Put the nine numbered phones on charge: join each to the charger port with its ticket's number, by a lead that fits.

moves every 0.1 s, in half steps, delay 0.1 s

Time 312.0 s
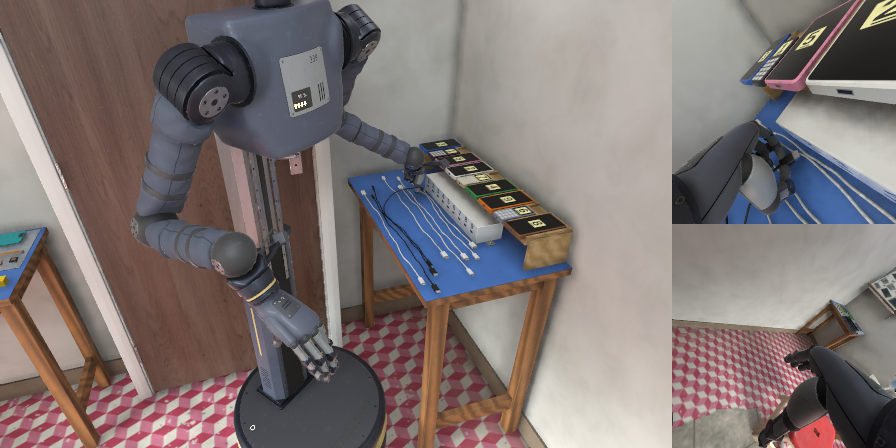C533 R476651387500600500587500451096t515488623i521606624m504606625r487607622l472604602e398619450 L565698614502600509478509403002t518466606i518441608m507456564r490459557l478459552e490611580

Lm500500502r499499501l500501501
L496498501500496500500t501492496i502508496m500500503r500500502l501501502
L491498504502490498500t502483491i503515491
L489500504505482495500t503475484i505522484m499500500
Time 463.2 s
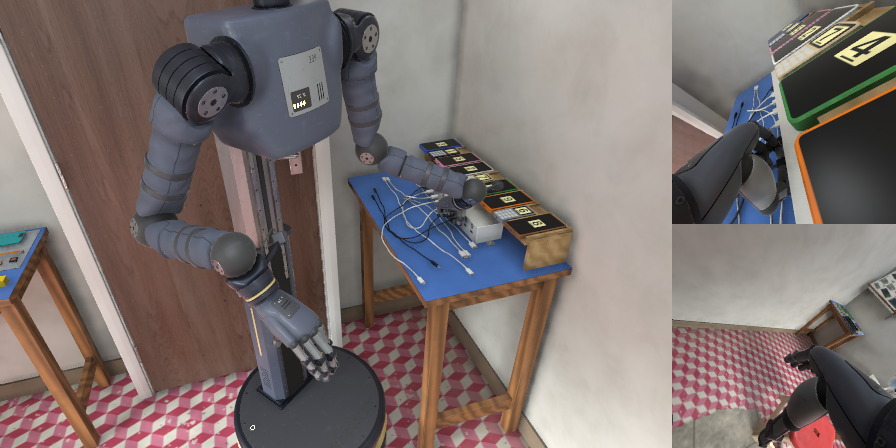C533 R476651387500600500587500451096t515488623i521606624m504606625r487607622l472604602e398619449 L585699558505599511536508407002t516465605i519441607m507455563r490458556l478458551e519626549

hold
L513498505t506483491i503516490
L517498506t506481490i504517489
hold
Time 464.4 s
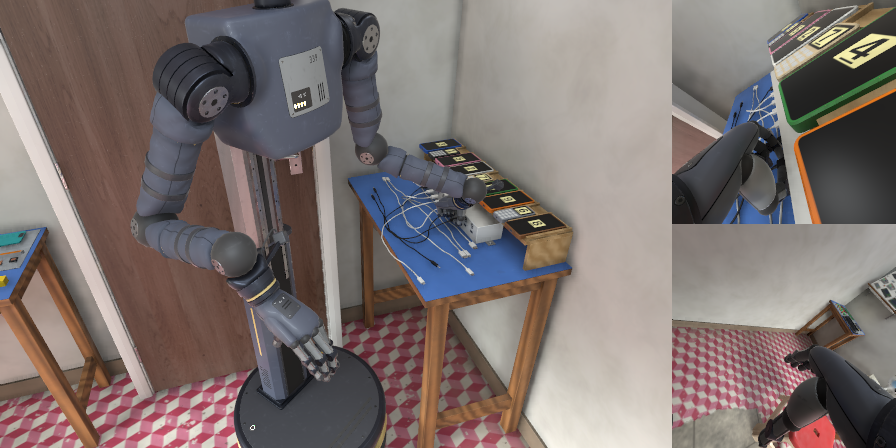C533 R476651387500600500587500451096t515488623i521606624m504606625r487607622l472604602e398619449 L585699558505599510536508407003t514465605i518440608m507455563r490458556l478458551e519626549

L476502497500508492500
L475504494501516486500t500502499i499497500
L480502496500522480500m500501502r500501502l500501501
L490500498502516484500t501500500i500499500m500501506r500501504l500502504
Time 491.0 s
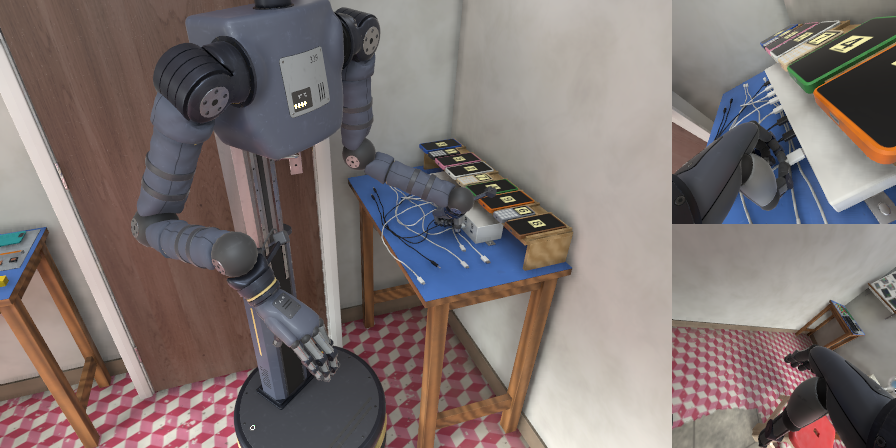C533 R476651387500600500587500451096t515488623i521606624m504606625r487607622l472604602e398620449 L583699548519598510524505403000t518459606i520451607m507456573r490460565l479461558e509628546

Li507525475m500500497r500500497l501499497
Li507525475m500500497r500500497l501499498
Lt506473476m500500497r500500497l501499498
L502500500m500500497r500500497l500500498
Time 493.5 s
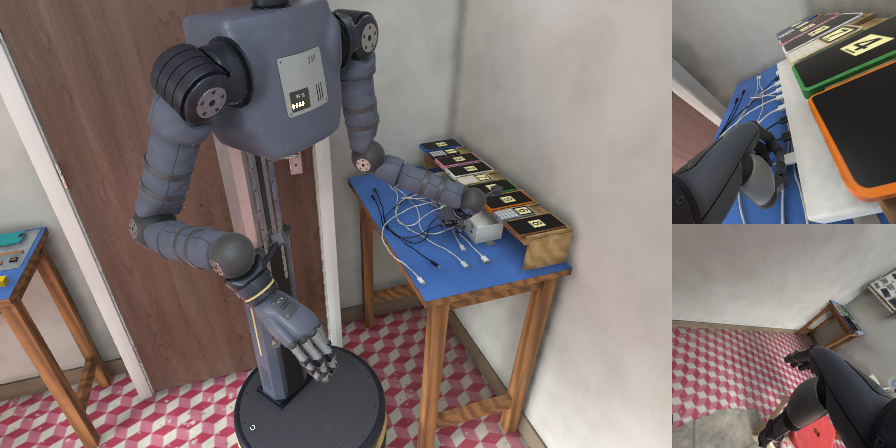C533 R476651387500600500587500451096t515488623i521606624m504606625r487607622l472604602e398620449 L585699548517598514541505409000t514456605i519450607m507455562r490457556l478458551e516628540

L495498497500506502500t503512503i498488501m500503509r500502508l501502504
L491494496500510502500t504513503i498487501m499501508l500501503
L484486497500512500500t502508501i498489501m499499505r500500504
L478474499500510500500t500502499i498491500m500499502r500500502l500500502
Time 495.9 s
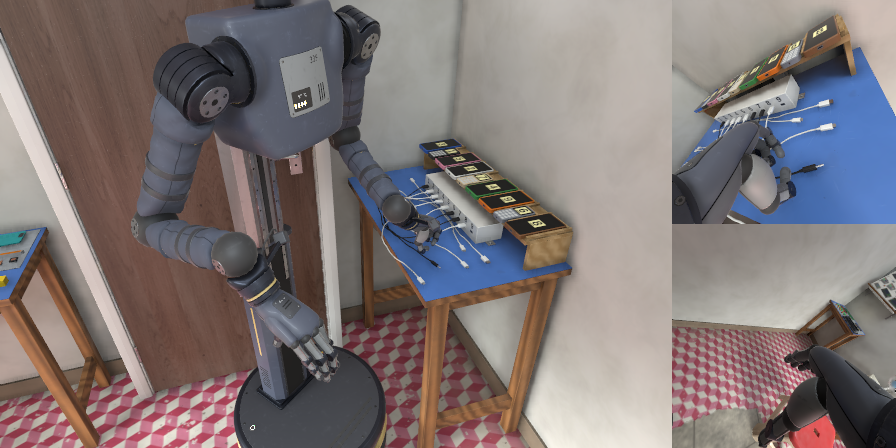C533 R476651387500600500587500451096t515488623i521606624m504606625r487607622l472604602e398619449 L556692513511599503425510435006t517468606i518438608m506457574r490460566l478461559e500621565

L472500461503536505500
L472504461501538504500
L472506461501536504500
L473510463501528504500
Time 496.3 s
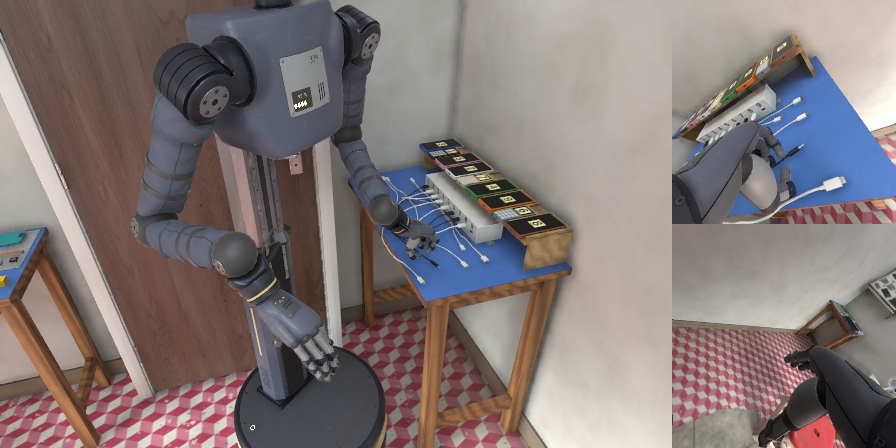C533 R476651387500600500587500451096t515488623i521606624m504606625r487607622l472604602e398619449 L550692504509600502410509458006t517468606i518438608m506457574r490460566l478461559e502621567

L477514466501520504500e510506490
L484518478502512502500
L494518490
L498514498
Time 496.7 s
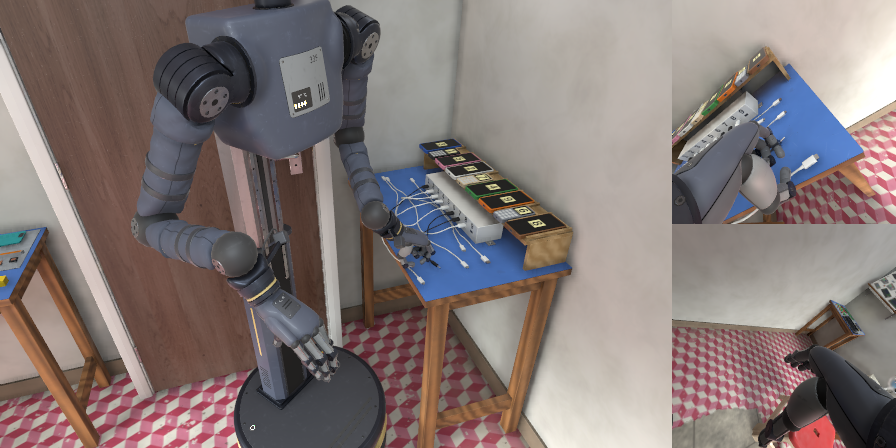C533 R476651387500600500587500451096t515488623i521606624m504606625r487607622l472604602e398620449 L545695498507600502405507470006t517468606i518438608m506457574r490460566l478461559e503622565

L500506500
L500502500
hold
hold
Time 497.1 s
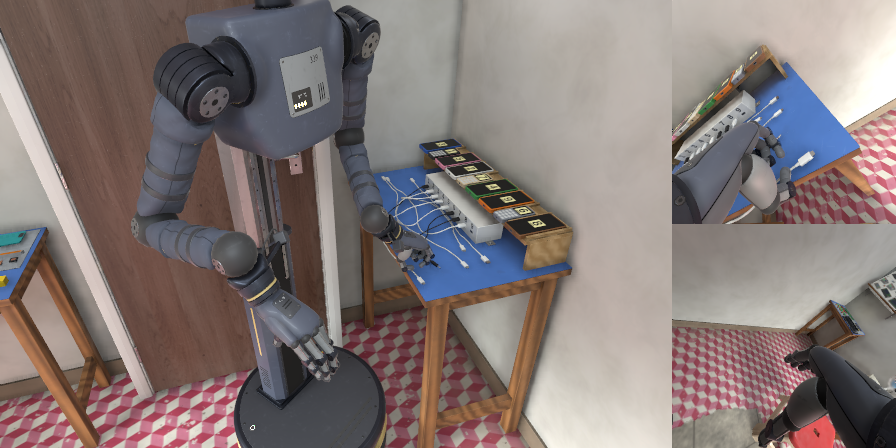C533 R476651387500600500587500451096t515488623i521606624m504606625r487607622l472604602e398620449 L545697498507600502405507470006t517468606i518438608m506457574r490460566l478461559e503622564

L506510489
L511522478
L511530478500498500500
L507530485
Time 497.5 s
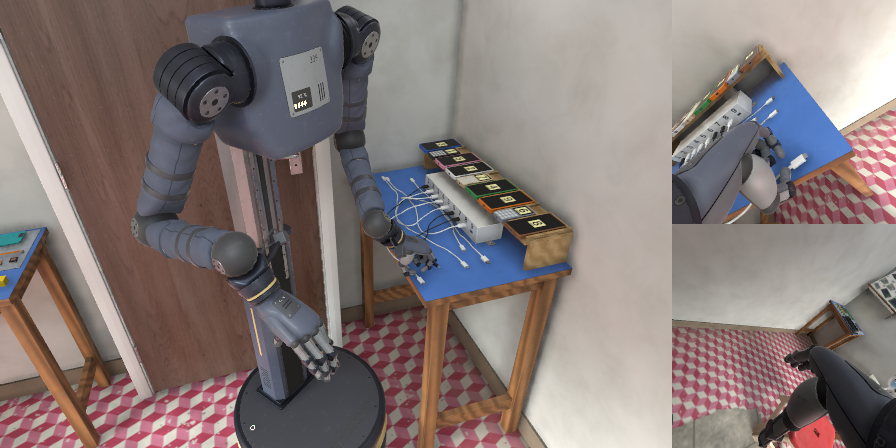C533 R476651387500600500587500451096t515488623i521606624m504606625r487607622l472604602e398620449 L547700495507600502405507470006t517468606i518438608m506457574r490460566l478461559e503623561

L506524493
L502518498
hold
hold
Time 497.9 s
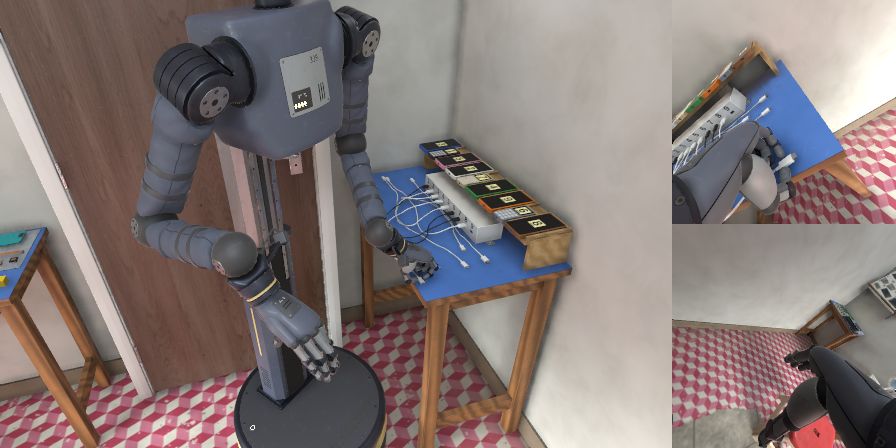C533 R476651387500600500587500451096t515488623i521606624m504606625r487607622l472604602e398620449 L548704494507600502405507469006t517468606i518438608m506457574r490460566l478461559e504625557

hold
Lt501497501i501505500
hold
Lt500496501i500505500
Lt500499501i500503500
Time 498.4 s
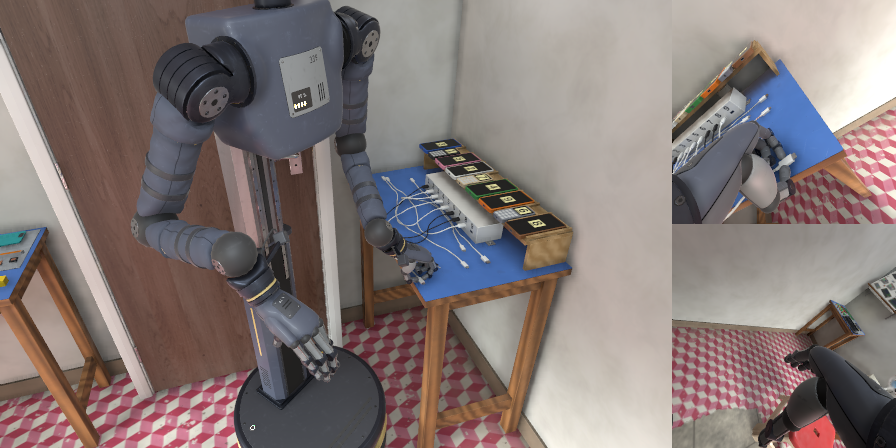C533 R476651387500600500587500451096t515488623i521606624m504606625r487607622l472604602e398620449 L548704494507600502405507469002t517465606i519441608m506457574r490460566l478461559e504625557

Lt500500499i500503498m500500499r500500499
Lt501497498i501505497m500500497r500500497l501500498
Lt501496497i501506496
Lt500495498i501506497m500500497r500500497l501499497
Lt500494498i501507497m500500497r500500497
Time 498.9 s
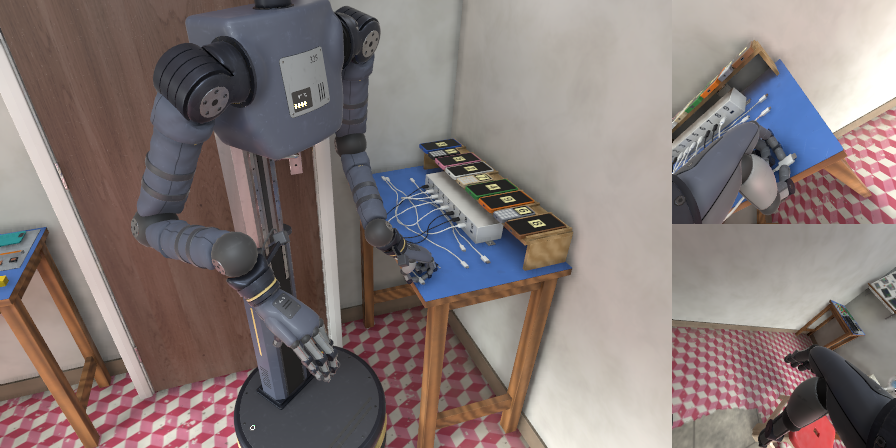C533 R476651387500600500587500451096t515488623i521606624m504606625r487607622l472604602e398620449 L548704494507600502405507469001t518465605i519443607m506456572r490460564l479461557e504625557

L500502500t500493498m500500497r500500497l501500498
Lt501493497m500500497r500500497l500500498
L500500502t501492497i502508496m500500497l500500498
L500486502t501491496i502509495m500500497r500499498l500499498
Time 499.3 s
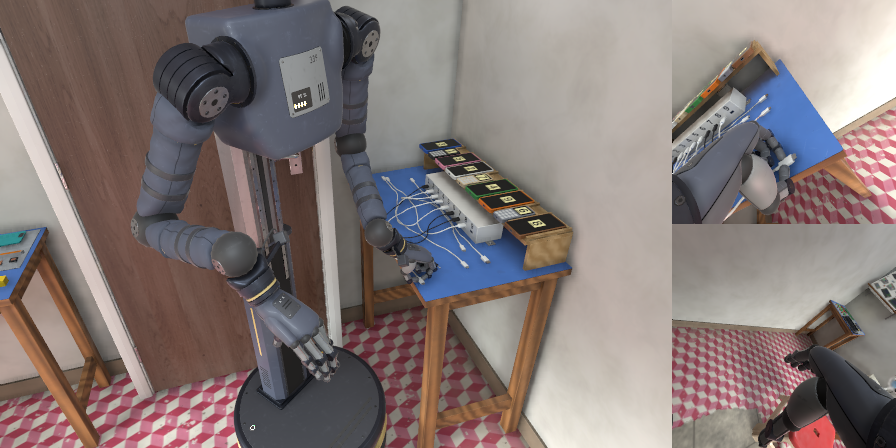C533 R476651387500600500587500451096t515488623i521606624m504606625r487607622l472604602e398620449 L548704494507600502405507469000t517465605i518443608m506456568r490460561l479460555e504625557

L501468504500496500500t501490496i502510495m500499498
L505448507500484500500t501489495i501511494r500498499
L506434511500472500500e487498501
L507424516500464500500t502488494i503512493e487500495
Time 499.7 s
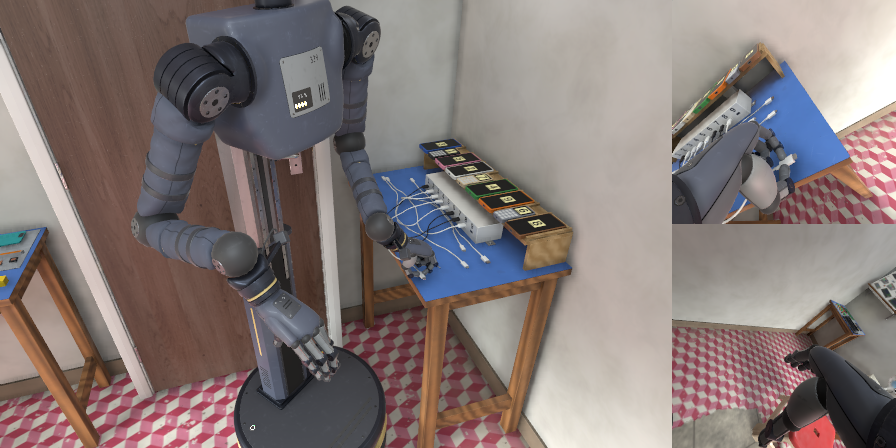C533 R477651387500600500587500451096t515488623i521606624m504606625r487607622l472604602e398620449 L548698495507600502407507464000t518464606i518443608m506456565r490459559l479459553e503624559

L512422521502462500500
L517428533502462500500t501487493i503514491r500499499
L525438544502460498500
L532456558502460498500
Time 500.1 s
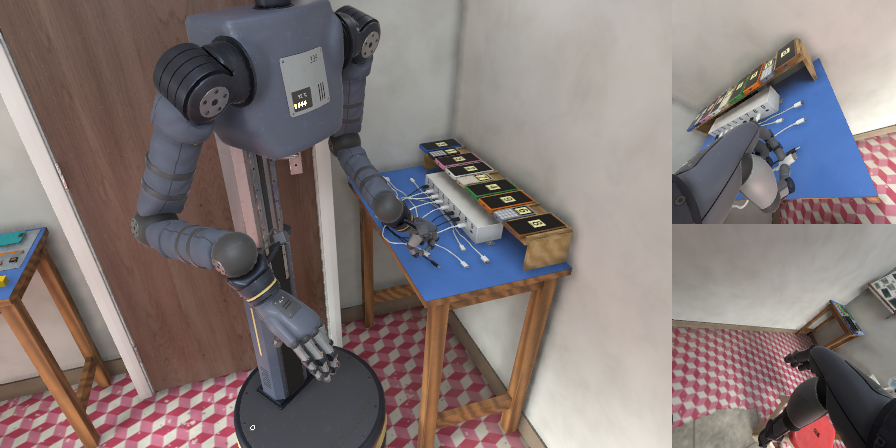C533 R476651387500600500587500451096t515488623i521606624m504606625r487607622l472604602e398620449 L551680501506600505422507438000t518464606i519443608m506456565r490458558l479459553e499624558

L536470567502460498500t502486492i503515490m500500499l500499499
L540484570502460500500e507498508
L542494571502460500500t502485491i503516489r499500499
L543498573502462498500
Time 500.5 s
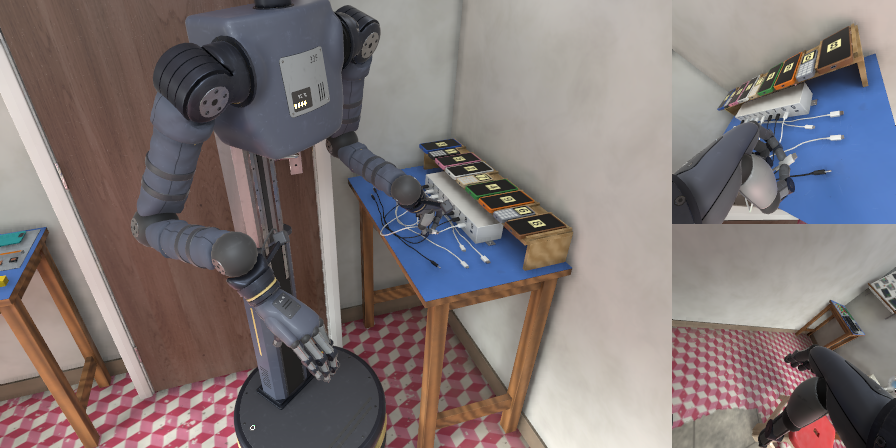C533 R476651387500600500587500451096t515488623i521606624m504606625r487607622l472604602e398619449 L559675515504600507443508418000t518464606i518443608m506455564r490457557l478458552e499624559

L543500573502462498500
L541500573502460498500t501484491i503517489m500499499r500499499l500500499
L541500573500460500500e519502498
L541500573500460500500e525502499
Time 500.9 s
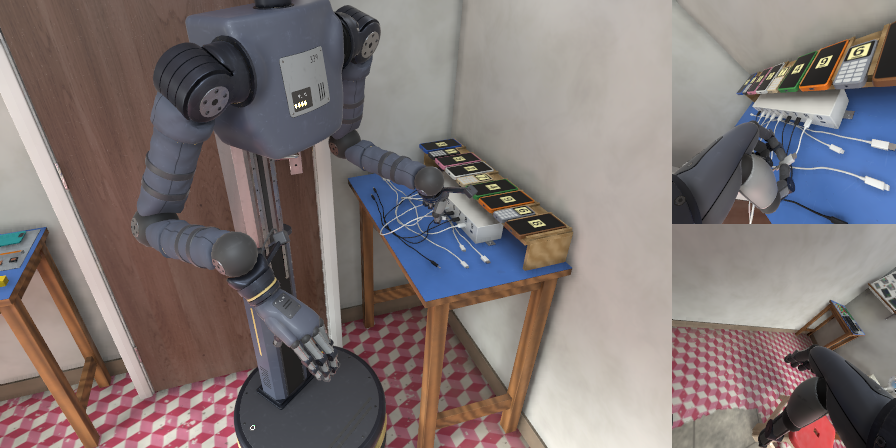C533 R476651387500600500587500451096t515488623i521606624m504606625r487607622l472604602e398619449 L568675531502600509469509405000t518464606i519443609m506455564r490457556l478458551e501624558

L543500573502462498500e528504496
L543500573502462498500e530504492
L541500573502460500500e535504491
L540500570502462500500e539502490
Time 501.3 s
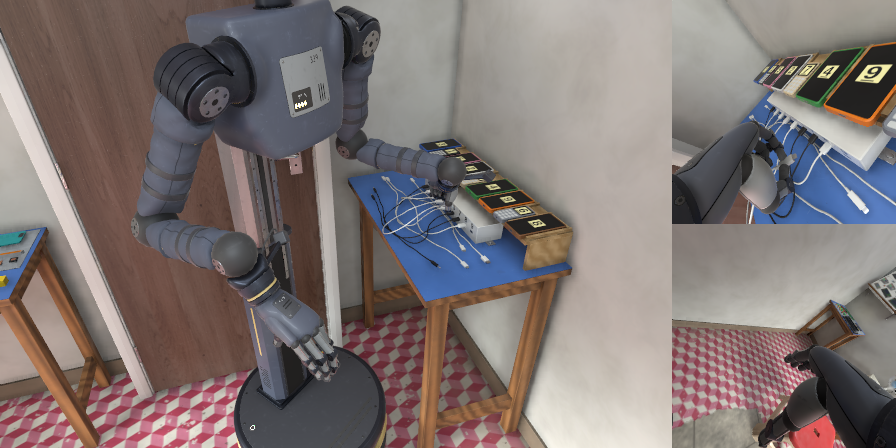C533 R477651387500600500587500451096t515488623i521606624m504606625r487607622l472604602e398620449 L575675544500600510494510401000t517464606i519443609m506455563r490457556l478458551e506625557

L539502566502464498500e541500493
L535504557502472498500
L528508547500480500500
L522510529500490500500
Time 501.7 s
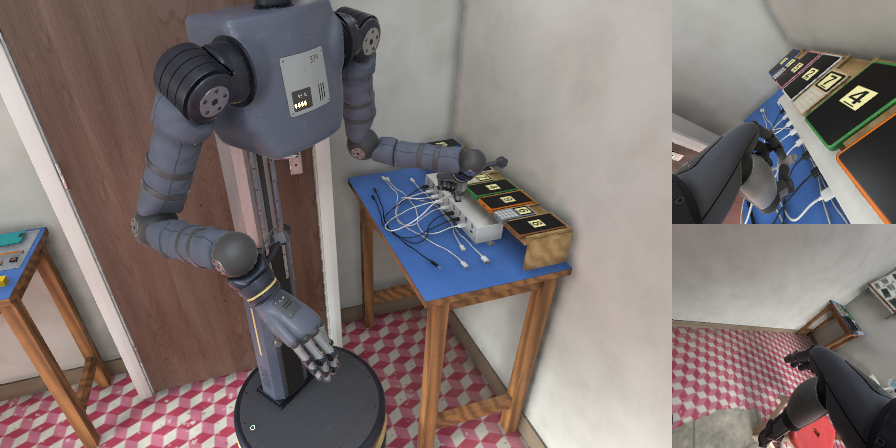C533 R477651387500600500587500451096t515488623i521606624m504606625r487607622l472604602e398619449 L584676559498599510521510403000t517464606i519443609m506455563r490457556l478458551e515625556

L518508512
L514504503
L508502502
L502502500
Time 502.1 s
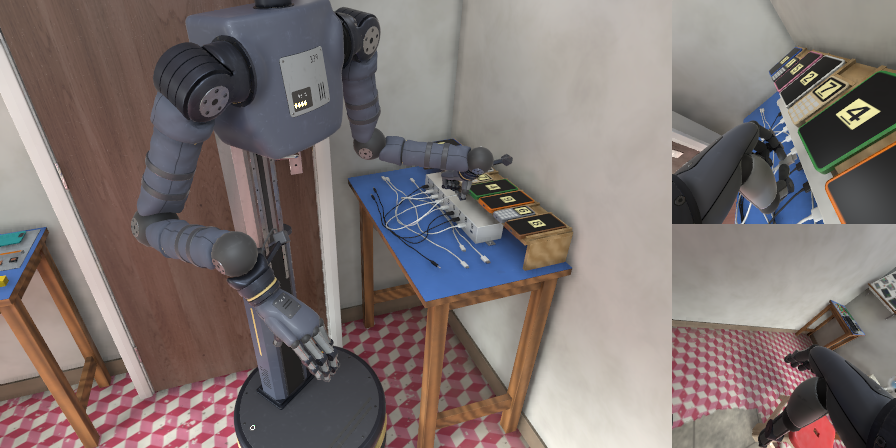C533 R477651387500600500587500451096t515488623i521606624m504606625r487607622l472604602e398619449 L588677562497599510524510403000t517464606i519443609m506455563r490457556l478458551e518625555

hold
hold
hold
hold
L506498499507492497500t503485491i503517487m500500499
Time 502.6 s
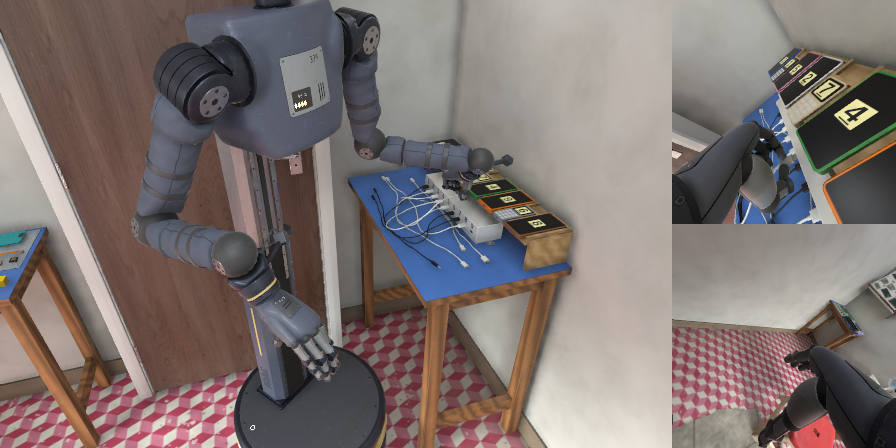C533 R477651387500600500587500451096t515488623i521606624m504606625r487607622l472604602e398619449 L588677562498599510524510403000t517464606i519443609m506455563r490457556l478458551e518625555

L513498499511486496500
L517498498511486496500
L516498500509490498500
L512498501
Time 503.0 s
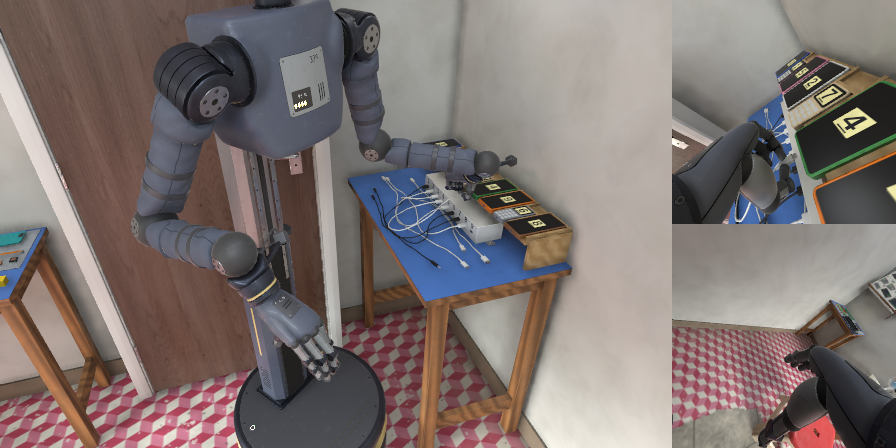C533 R477651387500600500587500451096t515488623i521606624m504606625r487607622l472604602e398619449 L591677562499599517532516407000t518464606i519443609m506455562r490457556l478458551e522625552

L510500502502498498500
L507500504
L507500504
L510500502
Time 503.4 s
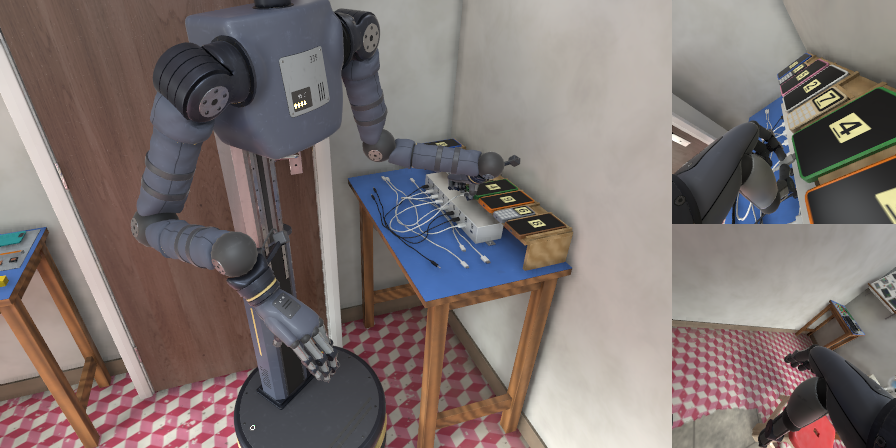C533 R476651387500600500587500451096t515488623i521606624m504606625r487607622l472604602e398619449 L592677563499598518534518408000t518464606i519443609m506455562r490457556l478458551e524625551

L510500502500498500500
L511498505500494500500
L513500505498492500500
L511500505498494500500
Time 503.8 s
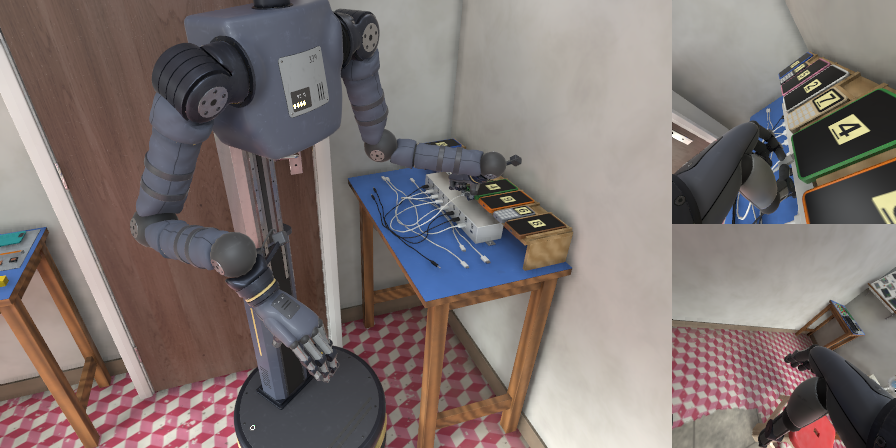C533 R476651387500600500587500451096t515488623i521606624m504606625r487607622l472604602e398619449 L593677563498598518536518409000t517464606i519443608m506455562r490457556l478458551e526625550

hold
L509500504
hold
hold
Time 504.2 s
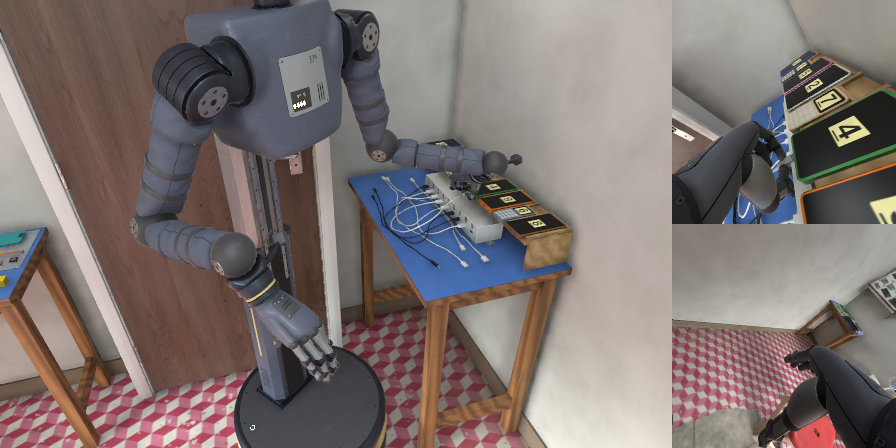C533 R476651387500600500587500451096t515488623i521606624m504606625r487607622l472604602e398619449 L593677563498598518538517409000t517464606i519443608m506455562r490457556l478458551e526625550

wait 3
L513500505500494500500t503482490i504519486
L516500503500490500500t504480489i505520484
L518500504500488498500t504480488i505521483
L519500506500488498500t505480488
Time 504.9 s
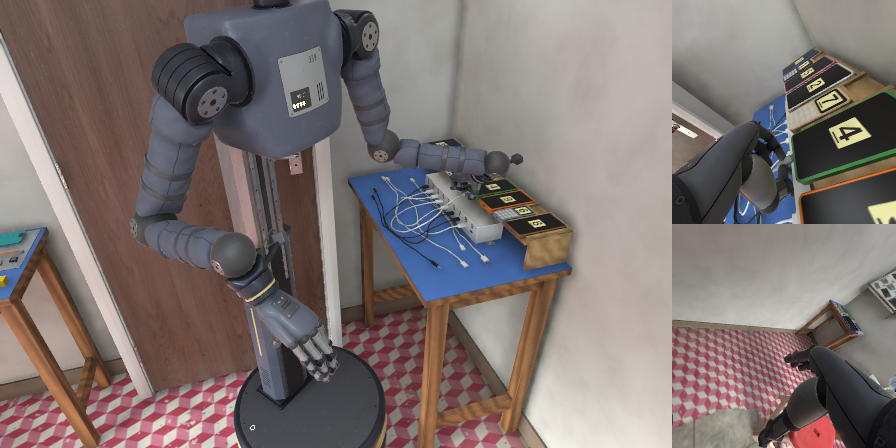C533 R476651387500600500587500451096t515488623i521606624m504606625r487607622l472604602e398619449 L593677563497598518542517411000t516464606i518444608m506455562r490457556l478458551e528624548

L517500508500492500500
L517500508
hold
hold
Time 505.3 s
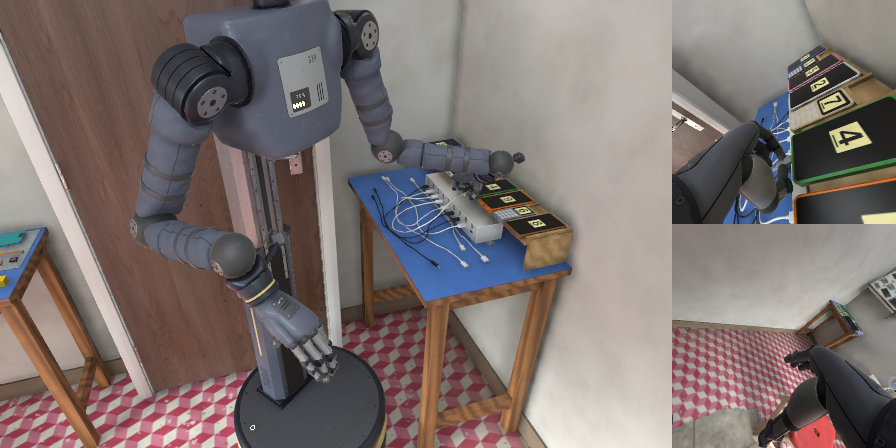C533 R476651387500600500587500451096t515488623i521606624m504606625r487607622l472604602e398619449 L594677563496598518547518414000t516463605i518444608m506455562r490457556l478458551e530624547

hold
hold
hold
hold
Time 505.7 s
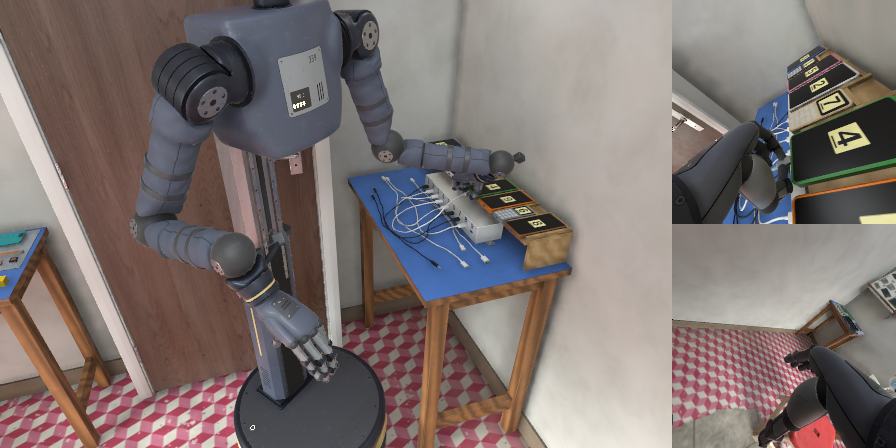C533 R476651387500600500587500451096t515488623i521606624m504606625r487607622l472604602e398619449 L594677563496598518547518414000t515463605i518444608m506455562r490457556l478458551e531624547

hold
hold
hold
hold
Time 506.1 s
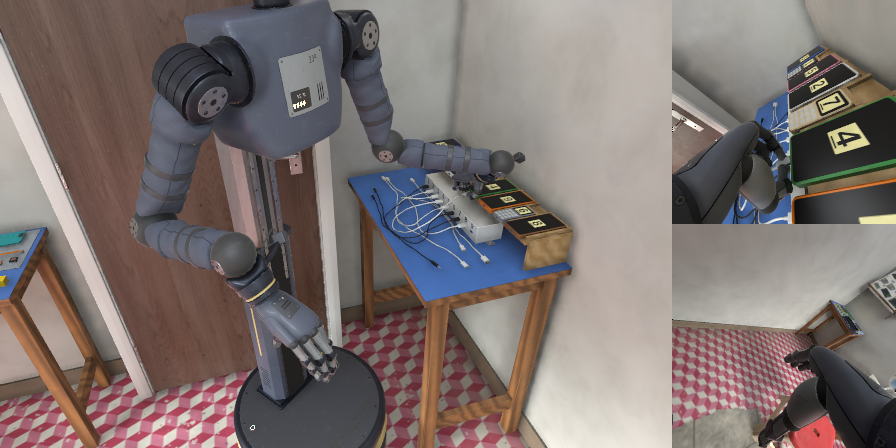C533 R476651387500600500587500451096t515488623i521606624m504606625r487607622l472604602e398619449 L594677563496598518547518414000t515463605i518443608m506455562r490457556l478458551e531624547

L513500505t507477486i506524481
L515500505t508475484i507525478
L520500504500498498500i507526478
L521500507500494498500t508475483i507526477
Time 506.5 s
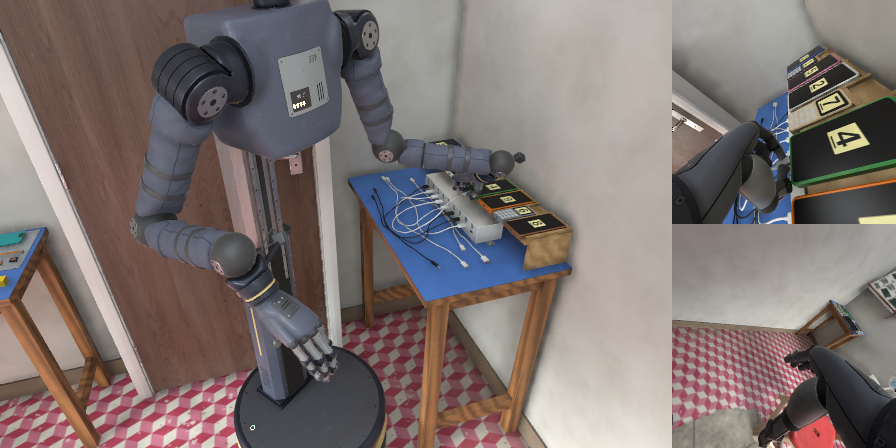C533 R476651387500600500587500451096t515488623i521606624m504606625r487607622l472604602e398619449 L594677563496598518547518414000t515463605i518443609m506455562r490457556l478458551e531624547

L521498507500494498500t507475482i507526479
hold
hold
hold
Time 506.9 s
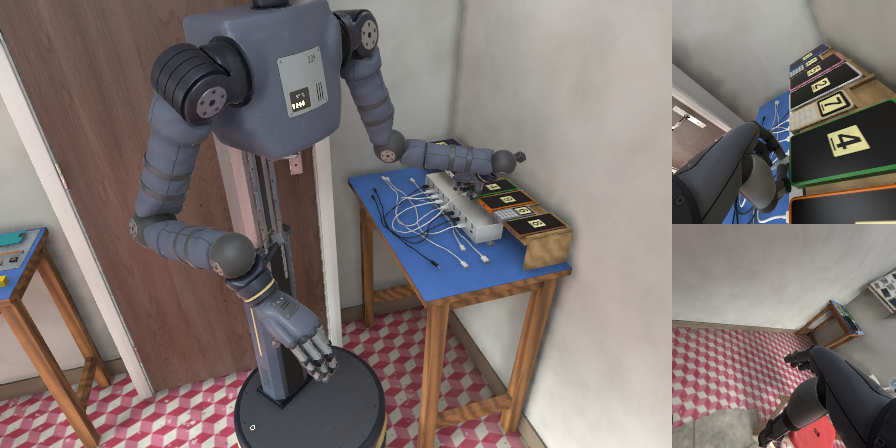C533 R476651387500600500587500451096t515488623i521606624m504606625r487607622l472604602e398619449 L595677563495598518550518415000t514462605i518443609m506455562r490457556l478458551e532624546

L521500509
L523500509
hold
L519498506
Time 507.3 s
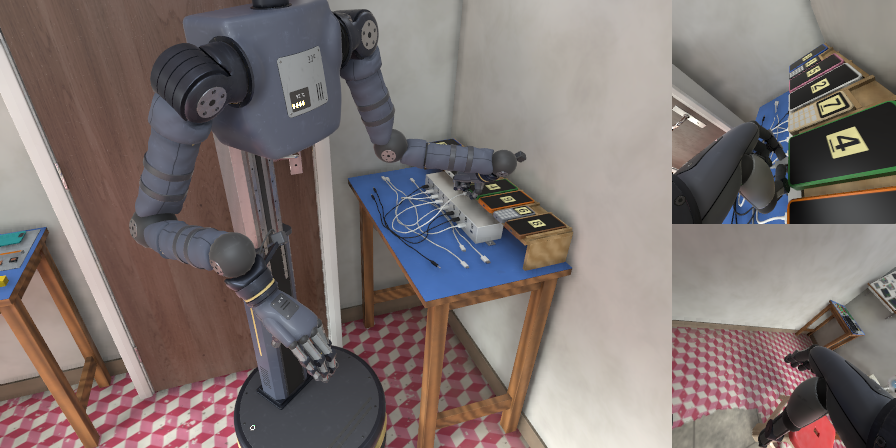C533 R476651387500600500587500451096t515488623i521606624m504606625r487607622l472604602e398619449 L595677564495598518550518415000t512462605i518443609m506455562r490457556l478458551e533624546

hold
hold
hold
L506498501t507485490i504518488
L496498499t501497499i501504499
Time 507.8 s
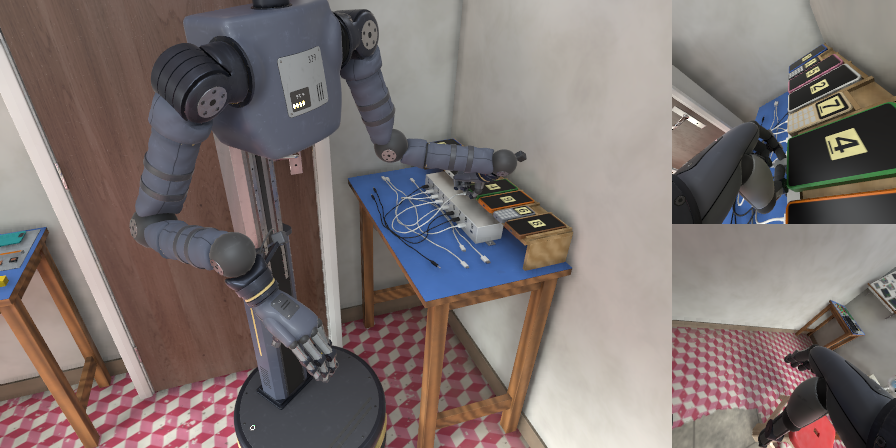C533 R476651387500600500587500451096t515488623i521606624m504606625r487607622l472604602e398619449 L595677564496598518550518415000t511461605i518443609m506455562r490457556l478458551e533624546

L493500496500502502500t500501500i500499500
L491500496500506502500t500502500i500497500
L487496495500514500500t500503499i499497499
L482492496500520500500t500506501i499495499m500501502r500501501l500501501
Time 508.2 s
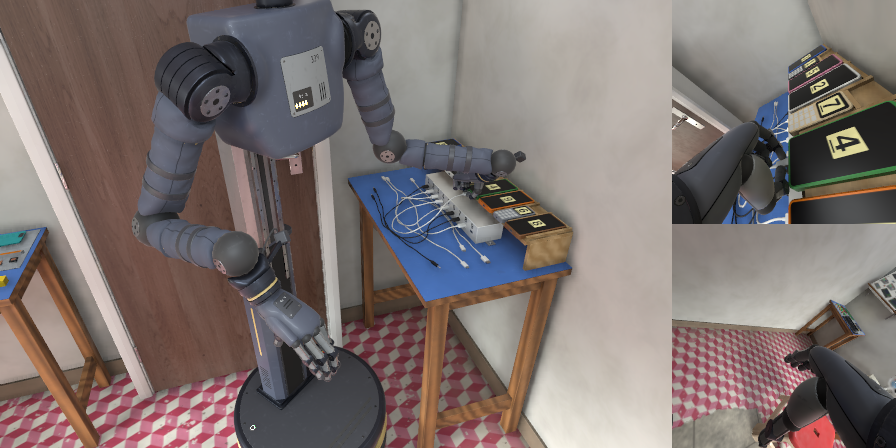C533 R477651387500600500587500451096t515488623i521606624m504606625r487607622l472604602e398619449 L594677563496598518547517414001t511463605i518441609m506455562r490457556l478458551e529624547

L480482496500514500500t503505501m500502506r500500503l500500503e466508507
L479476495t505503501i500498499m500502507r500501504l500501504e465512480
L480480496m500501507r500501503e470512469
L486488497t503500500m500500506r500503504l501502504e479508475
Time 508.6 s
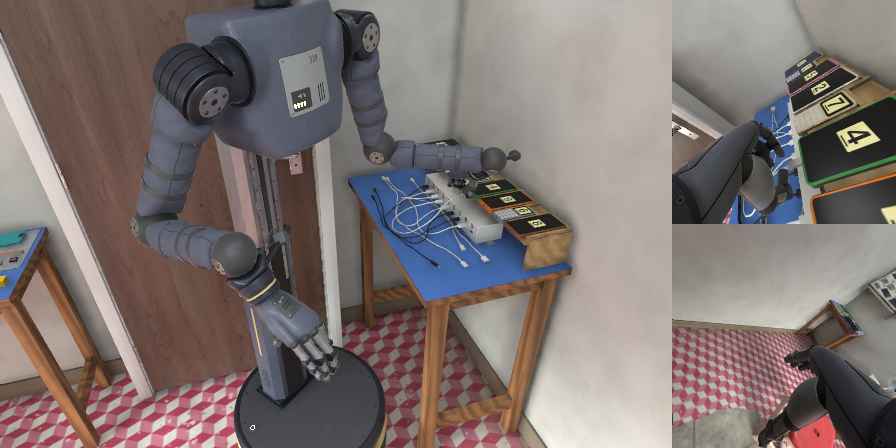C533 R476651387500600500587500451096t515488623i521606624m504606625r487607622l472604602e398619449 L590673562498598518540517410007t515469606i518437608m506457569r490458560l478459554e522627545

L492492498r500502504e488504487
L494496499t501500500r500502503l501501503e495502495
Lr500500502e497500497
L500500500m500500501r500500502l500500502
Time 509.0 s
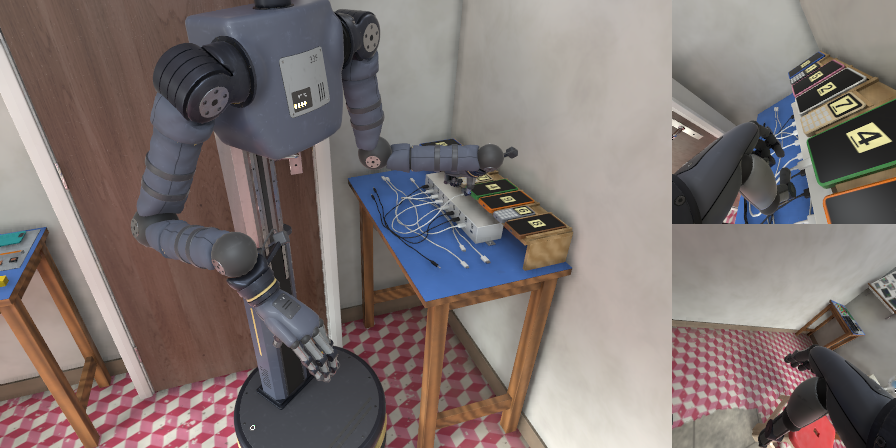C533 R476651387500600500587500451096t515488623i521606624m504606625r487607622l472604602e398619449 L588671562498598518540517410007t517469606i518437608m506457573r490461564l478461558e520627543

hold
Li500501500
L498498498500502500500l501500500
L496490489500504500500t501497499i501503499m500500499r500499500l501500499e491504484
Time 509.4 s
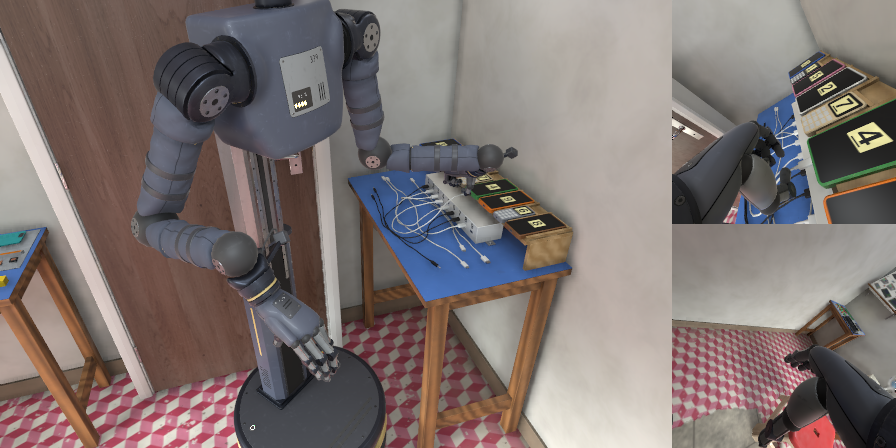C533 R477651387500600500587500451096t515488623i521606624m504606625r487607622l472604602e398619449 L588671562498598518540517410007t517469606i518437608m506457574r490460566l478461560e520627543

L495482476500510502500t501500500i500501500m500499500l501500500e484506470
L494486464498522502500t500497499i500503499m500500499l500500499
L491494455498532502500t500500501i499500500m500500501r500500501l500500501
L488500454500538502500
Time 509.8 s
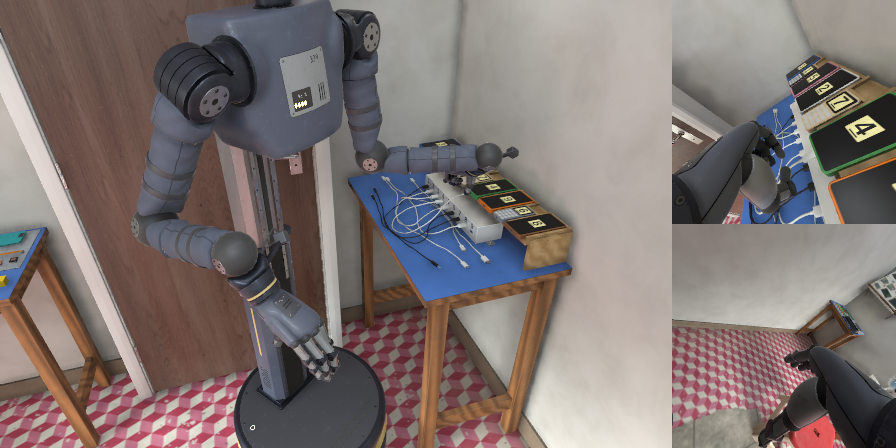C533 R477651387500600500587500451096t515488623i521606624m504606625r487607622l472604602e398619449 L587669556499598517529517406004t518467606i518439607m506457573r490460566l479461559e515628540

L490502455500540502500
L489504457497540503500t500501500
L491504455497538503500l500500499
L492504453498538502500
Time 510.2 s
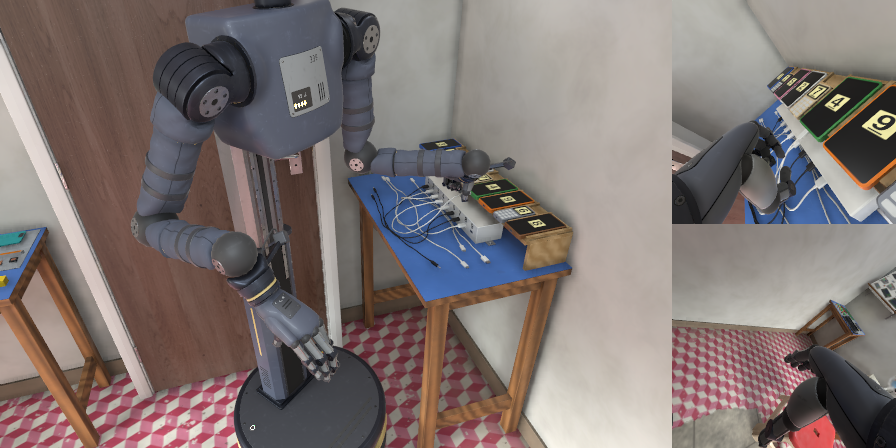C533 R476651387500600500587500451096t515488623i521606624m504606625r487607622l472604602e398619449 L585669547502599516501516401005t518468607i518439607m506457574r490460566l479461560e508628542

L492506453498538502500
L490506455498540502500
L491504455498540502500e482496527
L491506457497538503500e486494528
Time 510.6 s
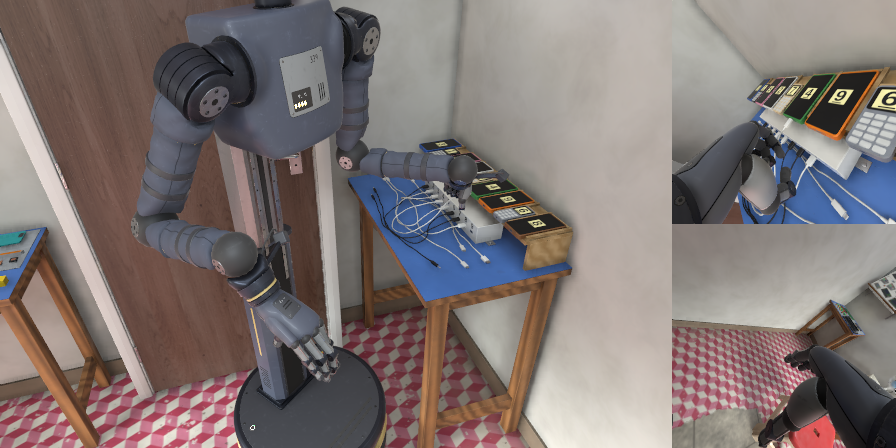C533 R477651387500600500587500451096t515488623i521606624m504606625r487607622l472604602e398619449 L583670537505599514472515405005t518468607i518439607m506457574r490460566l478461559e503628546

L491508457497538503500e487494524
L491510455498538502500e493492531
L491512457498540502500e510490547
L493516457498540502500e513490544
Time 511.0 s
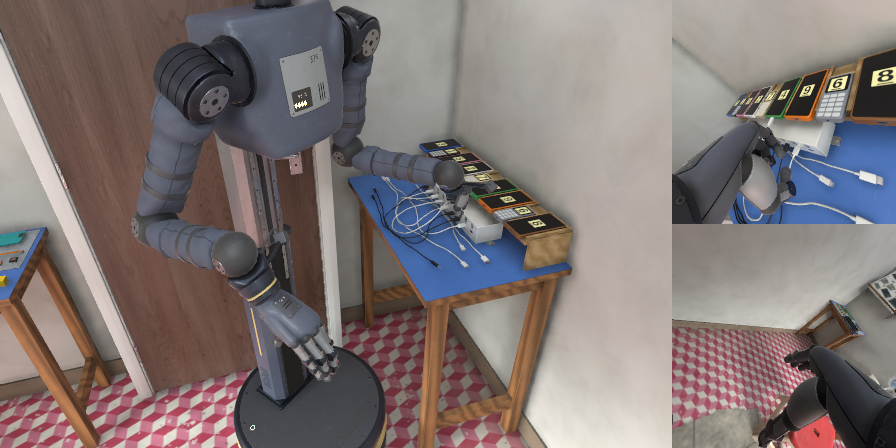C533 R477651387500600500587500451096t515488623i521606624m504606625r487607622l472604602e398619449 L582672527507599511447513416005t518468607i518439607m506457574r490460566l478461559e502626553

L492522461497538503500e505490532
L494528464497538503500
L495532468497540503500e493492521
L495538476498540502500e493492523
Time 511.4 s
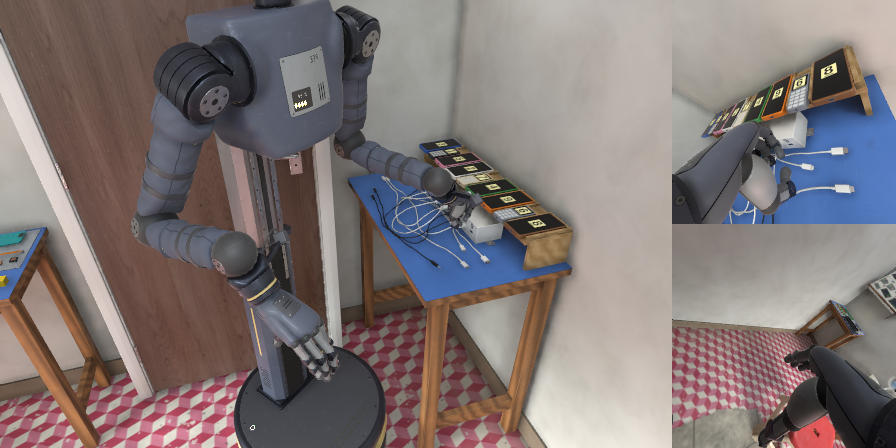C533 R477651387500600500587500451096t515488623i521606624m504606625r487607622l472604602e398619449 L580677519507599508425511435005t518468607i518439607m506457574r490460566l478461559e503624559

L498542483498538502500e501488531
L498546489498538502500
L498546491495538503500
L500546492497532503500
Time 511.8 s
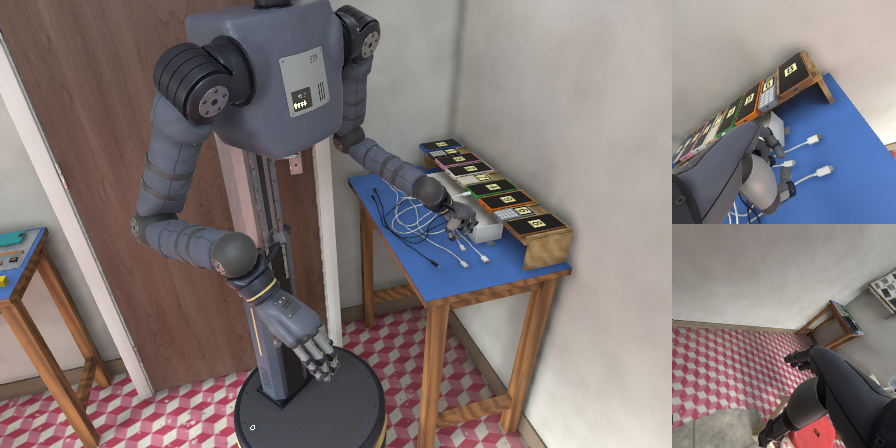C533 R476651387500600500587500451096t515488623i521606624m504606625r487607622l472604602e398619449 L580686515507600504409509459005t518468607i518439607m506457574r490460566l478461559e504621566

L499544494498524502500
L499536496498514500500
L498526498
L500514498
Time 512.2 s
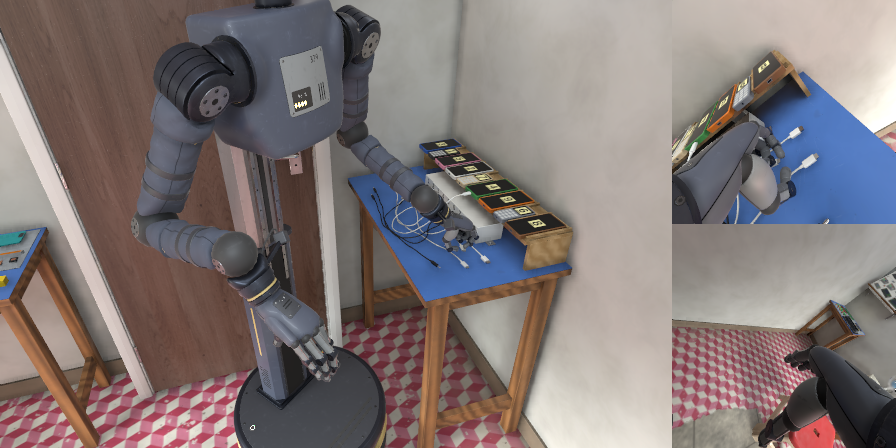C533 R477651387500600500587500451096t515488623i521606624m504606625r487607622l472604602e398619449 L580695514507600502404507473005t518468607i518439607m506457574r490460566l478461559e506621567

L500508500
hold
hold
hold
